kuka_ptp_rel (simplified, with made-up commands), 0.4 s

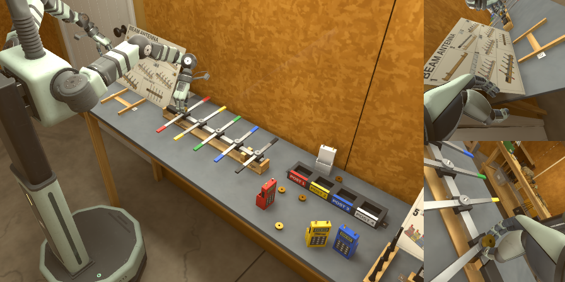R joints 104 -8 4 54 66 -81 107, 498 -237 90, 1 0 -100, -94 -34 -1, 19, tips 11 22 105, 20 55 106, 5 54 105, -8 36 47. L joints 130 35 -14 82 -36 -38 -73, 520 363 130, 0 0 -100, -50 86 0, 35, tips 13 -16 104, 20 -63 105, 6 -64 106, -8 -34 56. Torso joints 782. Base. Camera -375 -1242 1031, 55 53 -65, 68 -73 -2

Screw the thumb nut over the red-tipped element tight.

R: PTP_REL {A1 -0.77, A2 -0.20, A3 -1.49, A4 -1.54, A5 -0.31, A6 -2.82, A7 1.69}
R: GRIP(22.4)
R: SET_thumb({thumb_x -1.1, thumb_y -4.0, thumb_z 0.2})
R: SET_index({index_x 0.6, index_y 4.0, index_z 0.2})
R: SET_middle({middle_x 0.8, middle_y 1.5, middle_z 0.3})
L: PTP_REL {A1 -0.06, A2 0.07, A3 0.02, A4 -0.10, A5 -0.03, A6 -0.07, A7 0.00}
L: GRIP(35.1)
